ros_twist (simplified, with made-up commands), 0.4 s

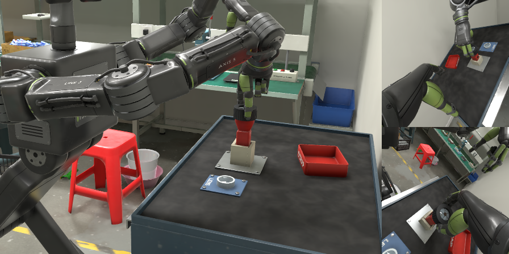R 510 30 142, 1 0 -100, -36 93 0, 48, tips 15 16 124, 24 80 126, 6 79 125, -10 43 56, -22 42 51. L 434 244 256, 3 -1 -100, -88 47 -3, 96, tips 15 12 123, 23 -106 124, 6 -106 125, -10 -40 66, -21 -39 60. Base. Camera 747 -983 458, -33 88 -33, 93 36 3

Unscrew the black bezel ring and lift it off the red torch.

right_twist: {linear: {x: 0.004, y: 0.003, z: 0.000}, angular: {x: 0.00, y: -0.01, z: -0.02}}
right_gripper: {position: 0.056}
right_thumb: {thumb_x: -0.004, thumb_y: -0.060, thumb_z: 0.008}
right_index: {index_x: 0.003, index_y: 0.037, index_z: 0.003}
right_middle: {middle_x: 0.000, middle_y: 0.031, middle_z: 0.004}
right_ring: {ring_x: 0.000, ring_y: 0.000, ring_z: 0.000}
right_little: {little_x: 0.000, little_y: 0.000, little_z: 0.000}
left_twist: {linear: {x: 0.000, y: 0.000, z: 0.000}, angular: {x: 0.00, y: 0.00, z: 0.00}}
left_gripper: {position: 0.096}
left_thumb: {thumb_x: 0.000, thumb_y: 0.000, thumb_z: 0.000}
left_index: {index_x: 0.000, index_y: 0.000, index_z: 0.000}
left_middle: {middle_x: 0.000, middle_y: 0.000, middle_z: 0.000}
left_ring: {ring_x: 0.000, ring_y: 0.000, ring_z: 0.000}
left_little: {little_x: 0.000, little_y: 0.000, little_z: 0.000}
cmd_vel: {linear: {x: 0.000, y: 0.000}, angular: {z: 0.000}}
